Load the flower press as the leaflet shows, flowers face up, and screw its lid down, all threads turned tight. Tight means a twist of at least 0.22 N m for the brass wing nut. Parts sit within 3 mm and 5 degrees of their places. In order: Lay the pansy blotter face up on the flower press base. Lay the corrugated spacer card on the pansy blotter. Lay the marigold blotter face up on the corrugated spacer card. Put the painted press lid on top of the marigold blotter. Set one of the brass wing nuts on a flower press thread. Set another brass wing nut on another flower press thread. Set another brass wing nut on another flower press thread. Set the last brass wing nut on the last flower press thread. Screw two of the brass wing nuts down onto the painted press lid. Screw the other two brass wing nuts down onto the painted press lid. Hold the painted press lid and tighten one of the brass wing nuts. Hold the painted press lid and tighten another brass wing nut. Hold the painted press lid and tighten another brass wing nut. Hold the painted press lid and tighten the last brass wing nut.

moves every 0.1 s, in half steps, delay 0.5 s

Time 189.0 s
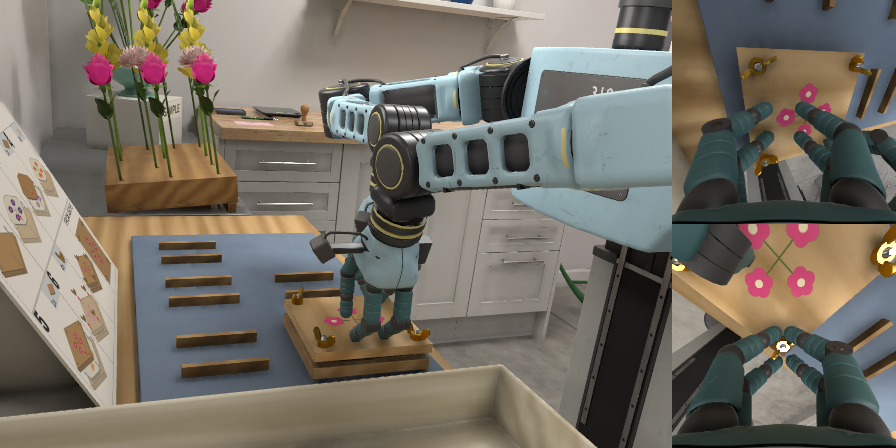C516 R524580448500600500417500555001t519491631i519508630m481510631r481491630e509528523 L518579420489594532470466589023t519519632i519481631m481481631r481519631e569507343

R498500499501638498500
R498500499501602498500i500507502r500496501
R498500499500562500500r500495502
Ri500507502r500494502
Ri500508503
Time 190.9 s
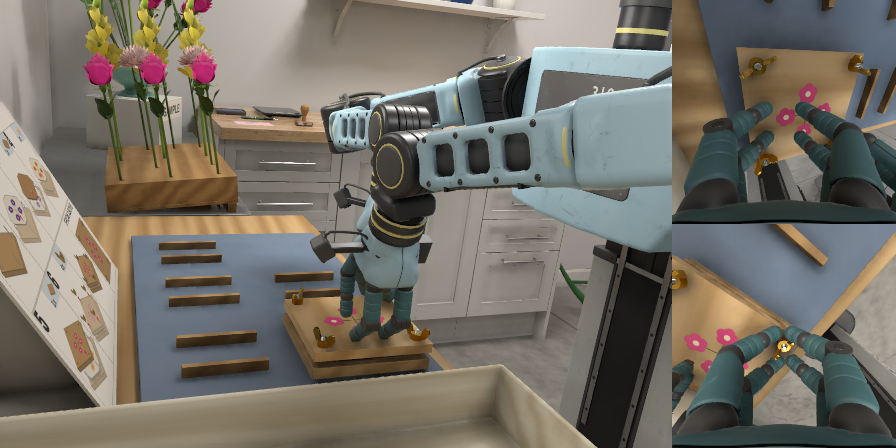C516 R524580448500600500563500578001t519491631i519508631m481510631r481493630e510533522 L518579420488594532470466589023t519519631i519480632m481481631r481519631e568507343

hold
R498500499500508500500 Li500486502m500482502
R498500499500520500500i500513504r500486504
R498500499500534500500i500514504r500485504 L503520499503500499500
R498500499500532500500
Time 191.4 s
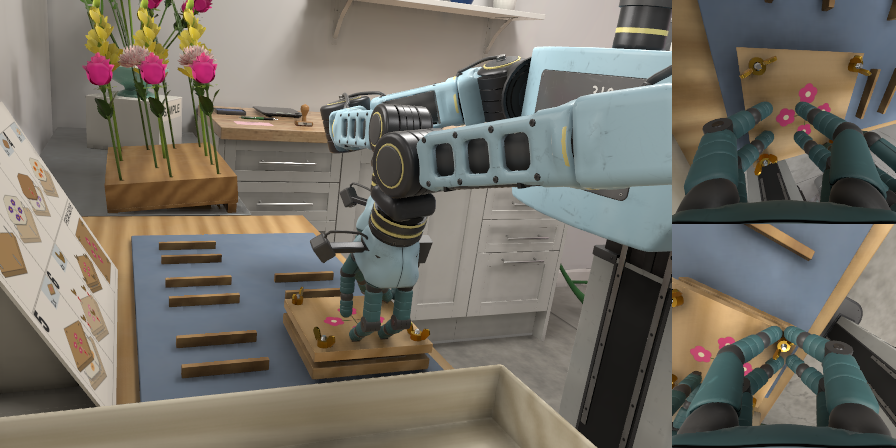C516 R525580448500600500572500570001t519491631i519508630m481510631r481492630e510534522 L518579420488594532469466589023t519519632i519480632m481481631r481519631e568507343

Ri500514504
Ri500515504r500484504
hold
Ri500515504r500483505 Lm500482503
hold
R500500500498508499500i500516504r500482505
